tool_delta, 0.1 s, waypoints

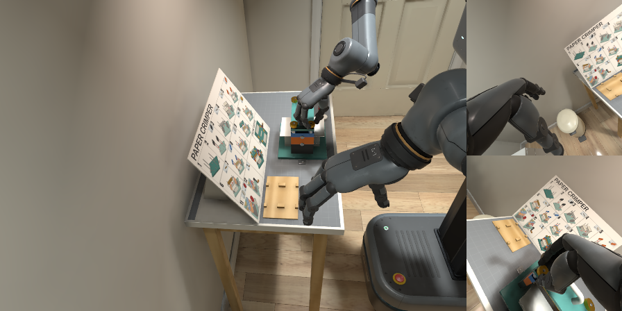R 152 666 802, -2 100 -2, -97 -2 -23, 16, tips 12 30 123, 25 60 124, 6 64 125, -13 40 59. L 120 451 335, 0 100 0, 100 0 -9, 96, tips 17 13 122, 29 -106 123, 6 -107 125, -18 -107 121. Base. Camera 1609, -9 69 72, 99 14 0

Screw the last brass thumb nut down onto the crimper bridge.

R496500501500499531485t507504499i500499499m500496499r500501498 L501500500500499501500 B500500499
